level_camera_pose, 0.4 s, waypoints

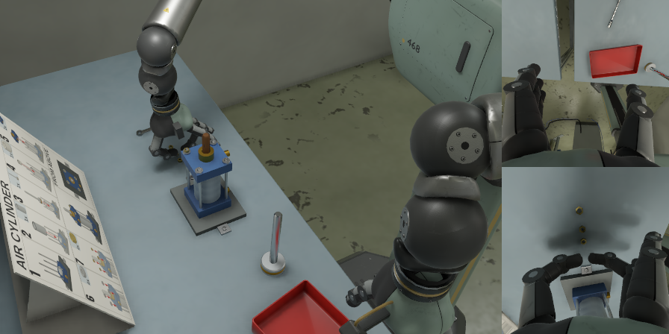R -130 960 965, 13 99 7, 87 -15 47, 7, tips 0 -13 129, 23 91 139, 0 12 131, -23 83 142. L 193 656 337, 0 100 0, -47 0 88, 126, tips 0 76 145, 23 -74 147, 0 -74 147, -23 -74 147. Base. Camera 996, 3 72 69, 100 -4 0
R468740491513599507587485547007t500500500i500500500m500500500r500500500 L548664334500600500453500588126t500500500i500500500m500500500r500500500 B500500500

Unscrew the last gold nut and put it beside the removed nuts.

R472713473505600502589494545008i500510492m500500499r500519487
